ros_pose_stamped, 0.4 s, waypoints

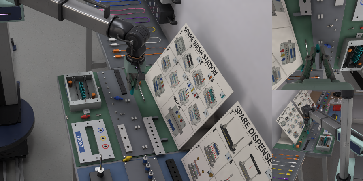R 612 597 93, 0 1 -100, 1 -100 -1, 13. Base. Camera 1760 216 1137, -71 25 -66, 25 96 9
pose: {position: {x: 0.6118, y: 0.5965, z: 0.0927}, orientation: {x: -1.000, y: -0.006, z: 0.000, w: 0.003}}
gripper: {position: 0.0128}
base: {forward: 0.0000, left: 0.0000, turn_left: 0.000}

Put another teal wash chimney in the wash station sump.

pose: {position: {x: 0.5139, y: 0.4470, z: 0.1104}, orientation: {x: -1.000, y: -0.006, z: 0.001, w: 0.001}}
gripper: {position: 0.0088}
base: {forward: 0.0001, left: 0.0000, turn_left: 0.000}
